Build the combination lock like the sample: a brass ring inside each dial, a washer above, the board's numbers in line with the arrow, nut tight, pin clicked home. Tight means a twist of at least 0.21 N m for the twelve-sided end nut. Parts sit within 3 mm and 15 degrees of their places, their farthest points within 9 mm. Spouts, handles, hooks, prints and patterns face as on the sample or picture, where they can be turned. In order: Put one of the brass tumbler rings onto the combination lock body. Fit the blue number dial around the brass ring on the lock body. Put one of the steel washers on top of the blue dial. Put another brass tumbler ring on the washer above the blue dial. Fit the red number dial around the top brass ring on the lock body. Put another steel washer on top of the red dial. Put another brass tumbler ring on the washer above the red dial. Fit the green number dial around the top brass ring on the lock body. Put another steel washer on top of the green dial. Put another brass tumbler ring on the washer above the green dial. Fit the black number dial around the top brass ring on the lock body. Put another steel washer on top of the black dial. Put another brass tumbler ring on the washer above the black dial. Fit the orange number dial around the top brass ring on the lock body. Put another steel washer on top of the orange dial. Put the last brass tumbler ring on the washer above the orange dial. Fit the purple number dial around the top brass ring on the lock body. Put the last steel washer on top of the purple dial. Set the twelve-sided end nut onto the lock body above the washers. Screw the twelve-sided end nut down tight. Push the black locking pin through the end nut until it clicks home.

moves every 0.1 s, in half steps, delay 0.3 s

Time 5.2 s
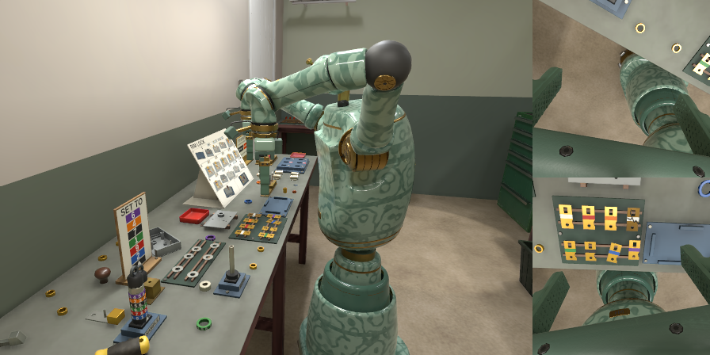C518 R488578552500600500495500600110e499524622 L503577460500600499495501600110e562502424

hold
B500502498
B499507491
B498514481
L501500497 B497521472
B496527463
B496534455
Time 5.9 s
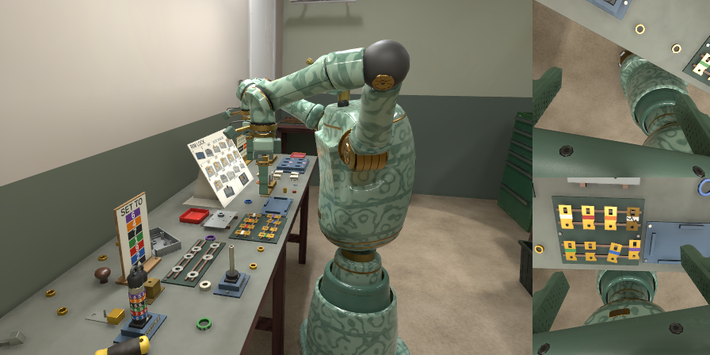C518 R489579552500600500497500600110e501524622 L501577459500600499498501600110e560502422

R502498499 B495540447
B495544441
B495548436
B495551432
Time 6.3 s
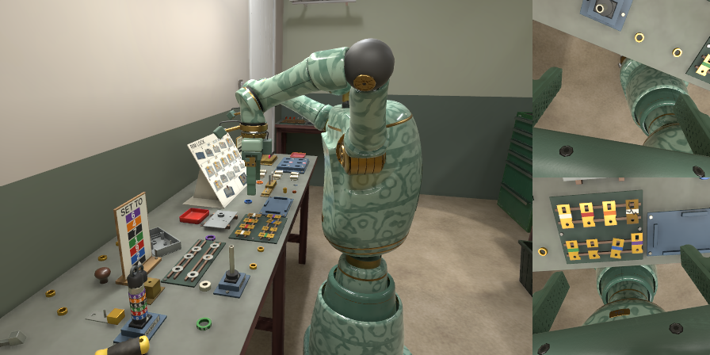C518 R493579551500600500510500600110e514524619 L494577458500600499510501599110e547502413

R500500500 B494554429
B494555427
B495556427
B495555428
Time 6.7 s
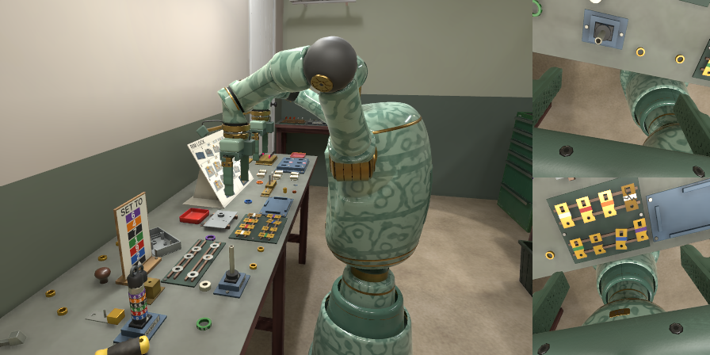C518 R500578549500600500529500596110e534524611 L483577457500600499529501596110e526502403

B495553430
B495550433
B495546438
B495542443
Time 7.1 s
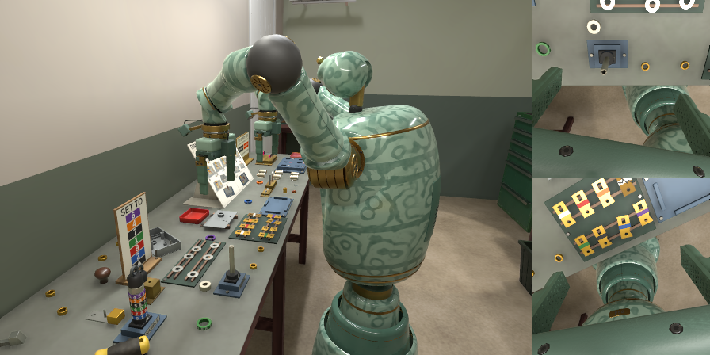C518 R506579544500600500548500588110e552524599 L470577458500600499548501588110e502502397

B495537450
B496532458
B497526467
B497519475
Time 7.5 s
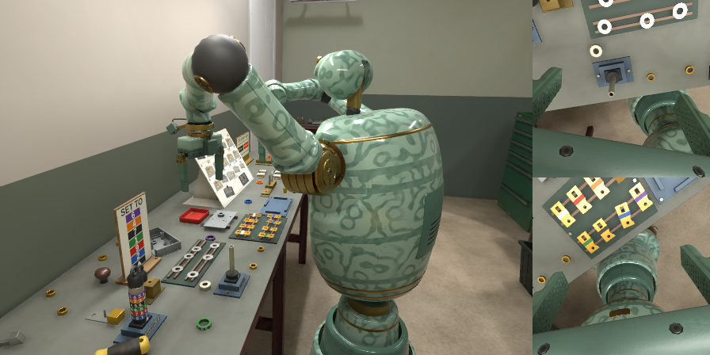C518 R510578541500600500562500579110e565524586 L461577462500600499562501578110e482502396

B498511484
hold
hold
hold
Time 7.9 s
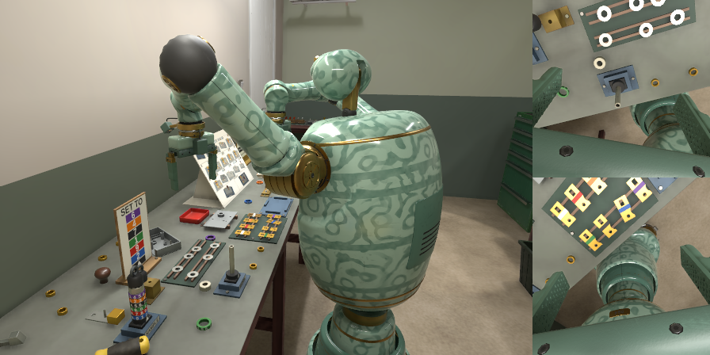C518 R512578538500600500568500573110e570524580 L456577464500600500568501573110e472502396

hold
L498502494500500500460
L481514477500500500460e479536474
L458530458502500499460e468562450
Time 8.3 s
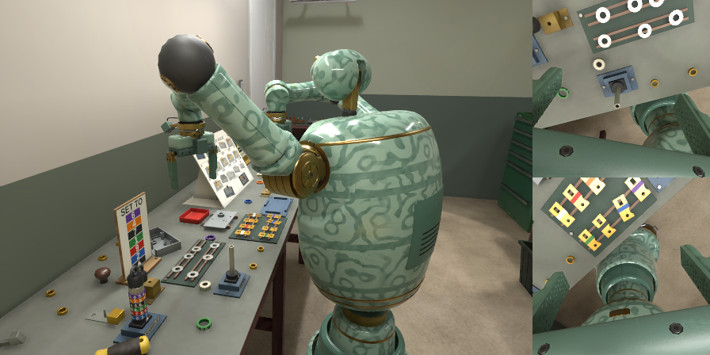C518 R512578538500600500568500573110e570524580 L456577464500600499568501573110e472502396

L439544440502500499467e471574440
L431550430e482574441
L429554426
L427554425
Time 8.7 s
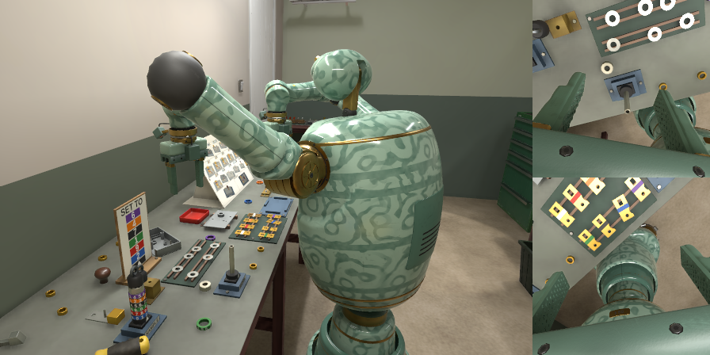C518 R512578538500600500568500573110e570524580 L447584455500600501568499573038e467512388

L427554425
L429554424
L428554423
L426552423
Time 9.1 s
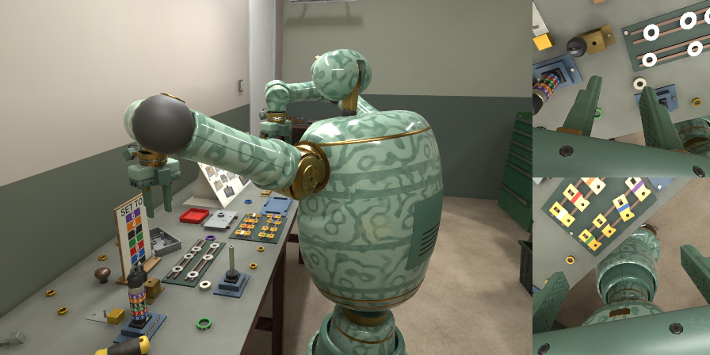C518 R512578538500600500568500573110e570524580 L432595440501600501569499573038e465528377

L427552425
L425552426
L418552435
L410552449
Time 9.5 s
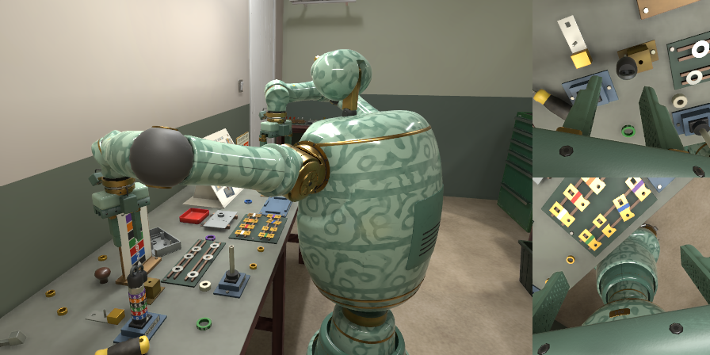C518 R512578539500600500568500573110e570524580 L417606425501600501569499573038e466537373

L403552469
L397552483499498503500e457678555
L399560493
L408554505
